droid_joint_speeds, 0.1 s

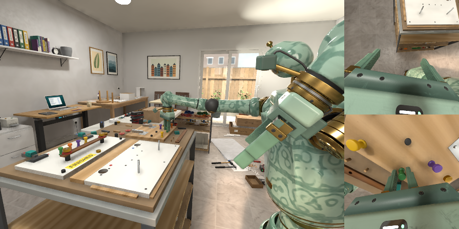R joints 96 31 -64 42 110 -123 5, 669 -378 58, 1 -3 -100, 71 -71 3, 24. L joints 149 100 -89 134 146 -115 56, 369 372 254, 54 -22 -81, -38 -92 -1, 110. Torso joints 226. Base. Camera 468 693 376, 15 -97 -20, -99 -16 2

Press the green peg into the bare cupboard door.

[0.00, 0.00, 0.00, 0.00, 0.00, 0.00, 0.00, 1.00, 0.00, 0.00, 0.00, 0.00, 0.00, 0.00, 0.00, 0.00, 0.000, 0.000, 0.000, 0.00]
